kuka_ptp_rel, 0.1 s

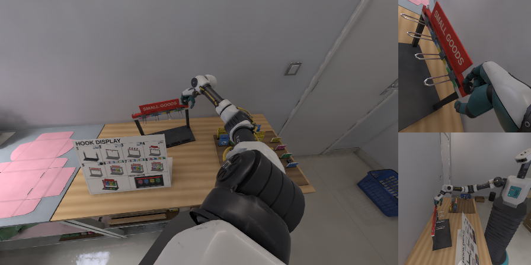R joints 27 59 68 70 -62 -27, 506 -624 237, 16 0 -99, 98 8 16, 27, tips 15 19 124, 15 79 126, 7 43 74, -10 40 66, -22 39 60. Torso joints 449. Base. Head -56 46. Camera 36 -73 732, 39 -57 -72, -82 -57 0

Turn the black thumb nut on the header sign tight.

PTP_REL {A1 1.33, A2 -0.65, A3 -1.06, A4 -0.75, A5 -0.57, A6 -0.66}
GRIP(28.4)
